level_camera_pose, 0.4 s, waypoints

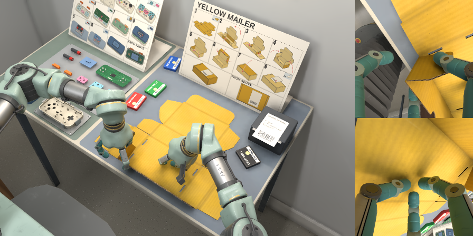R -25 994 634, -38 88 28, -73 -47 49, 15, tips 0 -14 145, 14 8 147, -14 8 147. L -181 962 631, -2 100 -3, 55 4 83, 69, tips 0 41 147, 37 -21 147, -37 -22 147. Base. Camera 1015, 0 78 63, 100 0 0
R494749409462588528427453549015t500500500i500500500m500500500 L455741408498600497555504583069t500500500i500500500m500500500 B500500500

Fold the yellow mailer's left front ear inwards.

R494751408462588527427453550029t500478507 L456741409498600497555504583054t500491500i493503500m507504500
